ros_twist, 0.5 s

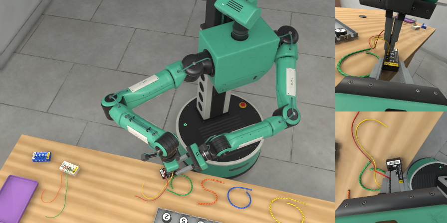R 469 -524 49, -1 0 -100, -100 -2 1, 2. L 457 -482 19, -1 -95 -30, -100 1 1, 39. Camera 1147 -746 1402, -57 19 -80, 36 93 -3

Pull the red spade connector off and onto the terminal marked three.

right_twist: {linear: {x: 0.000, y: 0.000, z: -0.018}, angular: {x: 0.00, y: 0.00, z: 0.00}}
right_gripper: {position: 0.000}
left_twist: {linear: {x: 0.000, y: 0.000, z: 0.000}, angular: {x: 0.00, y: 0.00, z: 0.00}}
left_gripper: {position: 0.030}
